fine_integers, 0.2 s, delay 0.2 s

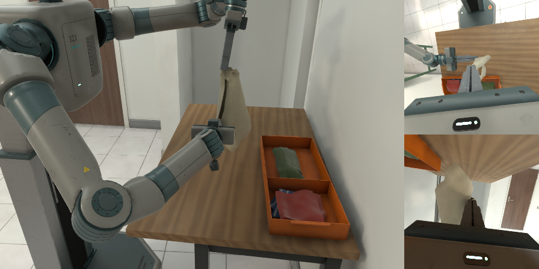R 530 93 163, 1 98 -21, -100 1 0, 2. L 547 111 364, -14 -21 -97, -8 98 -20, 2. Base. Camera 615 -899 625, -12 88 -45, 99 14 -1
52958,9261,16345,-13538,13701,10971,186,54670,11057,36394,1046,-29753,3042,216,0,0,0

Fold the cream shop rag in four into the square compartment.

52958,9257,16345,-13535,13699,10964,33,54674,11064,36397,1030,-29757,3035,0,-19,-11,0
